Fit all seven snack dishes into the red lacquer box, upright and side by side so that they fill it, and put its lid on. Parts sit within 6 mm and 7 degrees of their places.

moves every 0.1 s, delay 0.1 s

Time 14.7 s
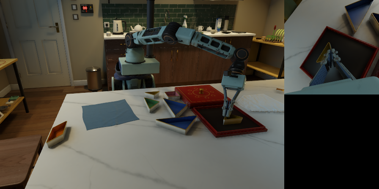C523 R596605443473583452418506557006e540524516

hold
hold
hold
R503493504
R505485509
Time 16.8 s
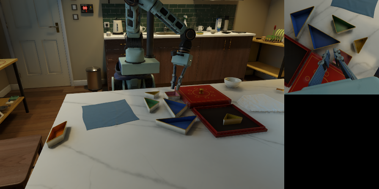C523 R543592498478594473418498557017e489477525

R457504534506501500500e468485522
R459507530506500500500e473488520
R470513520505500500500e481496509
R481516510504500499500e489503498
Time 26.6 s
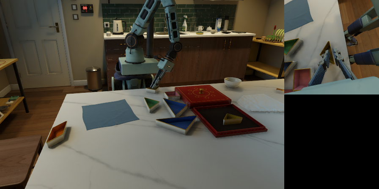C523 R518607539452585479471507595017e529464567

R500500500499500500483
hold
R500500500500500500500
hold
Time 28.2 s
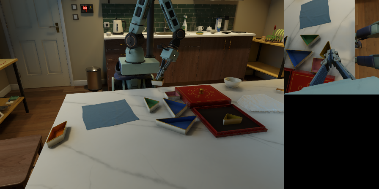C523 R526589527459586469449506586001e513457572

R525500462499481500500
R524500462499481499500
R525500462499481499500
R524500463500481499500
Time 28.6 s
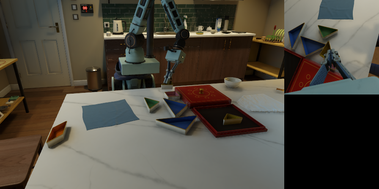C523 R537589510469585458427507568001e516459568

R525501462500481500500
R524500462499481500500
R524500463499481499500
R525500463500481499500
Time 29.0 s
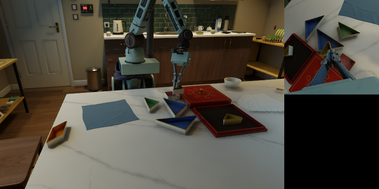C523 R547589494481585452411506546001e519461562

R525500462500481499500
R525500462499481499500
R525500463499481499500
R525501463500481499500
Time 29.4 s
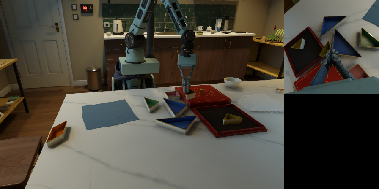C523 R557589477495585448402506519001e519464555

R524504464500482499500
R522508466500482499500
R516512476499486499500
R509514486499490499500
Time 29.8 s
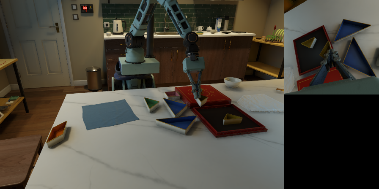C523 R567591462509586449400506493001e518470543

R505509496
R502503499500498500500
hold
hold
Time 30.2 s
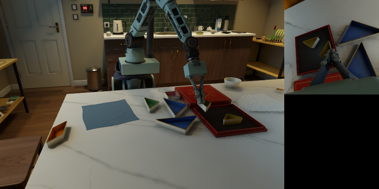C523 R569595458514585450402507483001e519473539

R499502501
R498504501
R499508501
R499511501
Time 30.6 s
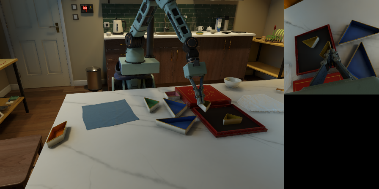C523 R569596458514585450402507483001e519473539

R500513501
R500512500
R500512500
R500512500
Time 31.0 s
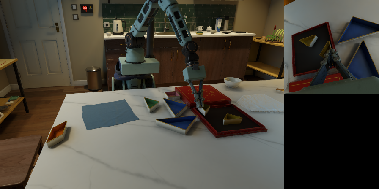C523 R569601458514585450402507483001e523475538

R499509500
R500505500
hold
hold
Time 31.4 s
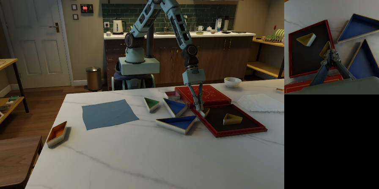C523 R569605458515585450402507483001e527477538

hold
R500500500500499500511
hold
R499500500500500500500
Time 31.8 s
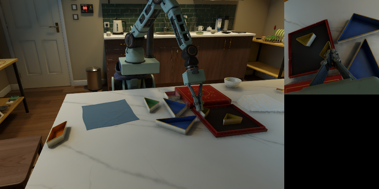C523 R569605458515585450402507482005e527477538

hold
R500500500
hold
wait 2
R499493504
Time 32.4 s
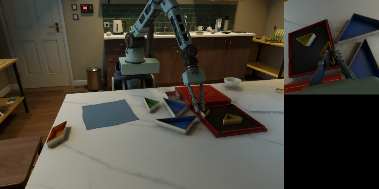C523 R569605458515585450402507482017e527477538

R498485509500499500500
R496481513500495500500
R495481515500490500500
R493485515500485500500
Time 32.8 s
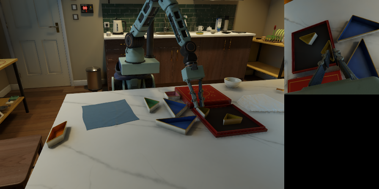C523 R568600462516585450402507479017e523473541

R490489516500482500500
R488494516500481499500
R487496517500481499500
R487499516500482500500
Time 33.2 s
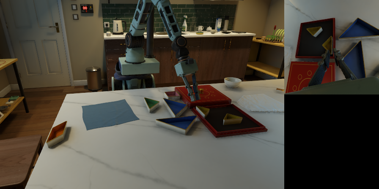C523 R564595468528585455411506456017e511467543

R486500514500483500500e453500485
R488501513500484499500e446505481
R488501513500485499500e442511480
R487501514500484499500e436517479
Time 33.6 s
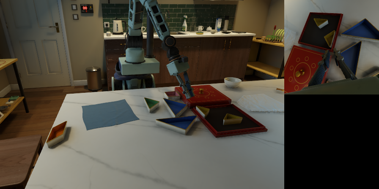C523 R558594475538585463425506435017e493466538

R486500515501482499500e429525479
R485500516501481499500e424534481
R485499516500480499500e424542484
R485499515499481499500e432545489
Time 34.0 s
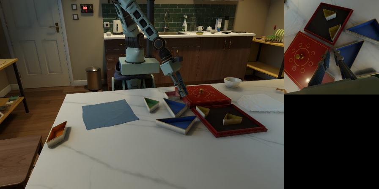C523 R552595482547585475444507418017e464476531

R485499515500480499500e441547493
R485500516500480499500e450546497
R485501517500480499500
R486501516500481499500
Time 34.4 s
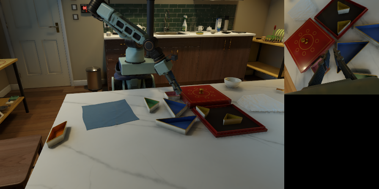C523 R546594489553584489470507405017e439494528

R486502516500481499500
R487504517500481500500
R488507518500481500500
R492508515500483500500
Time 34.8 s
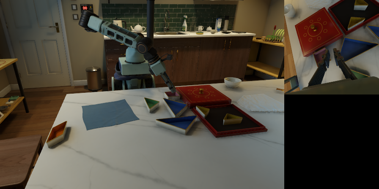C523 R540595496554584504498506400017e426510529

R497508510501487500500
R500507505501492500500
hold
hold
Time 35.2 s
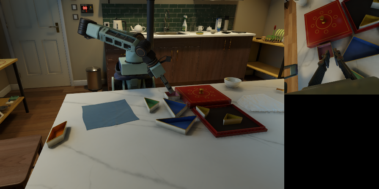C523 R538598501553583515518507402017e424518527

hold
hold
R505508500
R510516501499499501500
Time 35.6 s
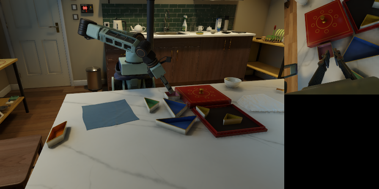C523 R538599501553583516518507402017e425518527

R514521502
R514522504
R510517503
R506511502
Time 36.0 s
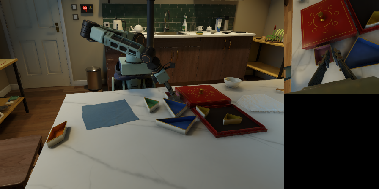C523 R544608502552584516519507402017e430520521

R503505501
hold
hold
R500500500500500500483
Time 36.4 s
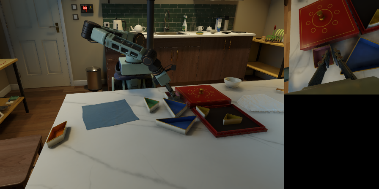C523 R545609502552584515519506402017e431521520

hold
hold
hold
hold
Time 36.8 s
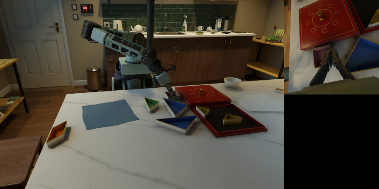C523 R545609502552584515519507402002e431521520

hold
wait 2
R500491500
R500481500
R500473498
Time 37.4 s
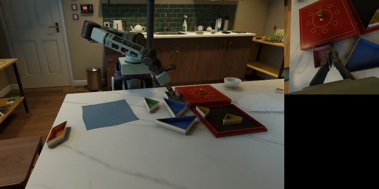C523 R545608502552584515519507402002e431521520

R502469495501502500500
R510470482501507500500
R518475468500512500500
R524486458500515499500
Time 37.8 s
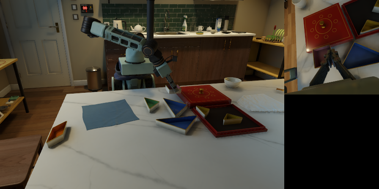C523 R546596499552584513514507401002e432514522

R526495453500517499500
R526500451500517499500
R526500451500517500500
R526500451499517500500
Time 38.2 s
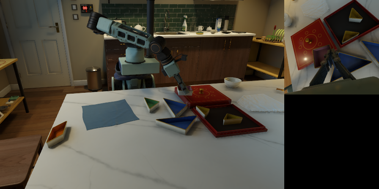C523 R557592479555584502491508401002e443511515

R526500451499517500500
R526501451499517500500
R525501451499517500500
R525503452499516500500
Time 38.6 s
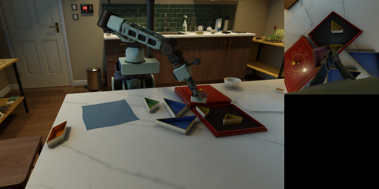C523 R568592458553584488467508406002e459509508

R524506454499516500500
R517512466499513500500
R511514478499510500500
R504510489
